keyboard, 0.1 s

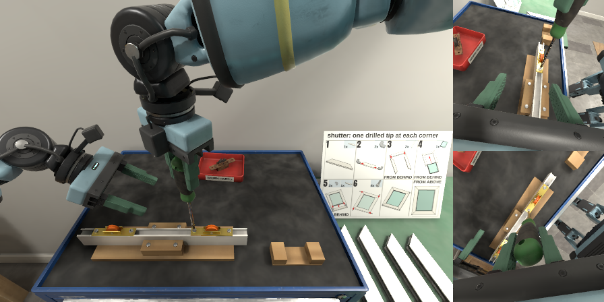R -73 252 252, 1 100 0, 75 -1 -66, 34. L -172 338 285, 82 57 0, -1 2 -100, 70. Base. Head 0 38. Camera 480, 0 61 79, 100 0 0

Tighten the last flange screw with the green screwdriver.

R> q13 x32
